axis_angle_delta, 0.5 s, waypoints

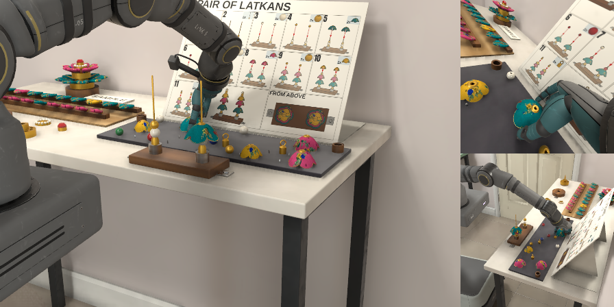R 669 -4 16, -16 27 -95, 96 25 -9, 40, tips 13 1 105, 13 71 106, 5 36 60. Camera -422 -512 344, 89 35 -31, 36 -93 0

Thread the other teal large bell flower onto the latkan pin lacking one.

position: 0.0 0.1 0.0; rotation: 0.62 -0.04 -0.78 0.2; gripper: 3.5; thumb: 0.0 0.4 0.0; index: 0.0 -0.4 0.0; middle: 0.0 0.0 0.2
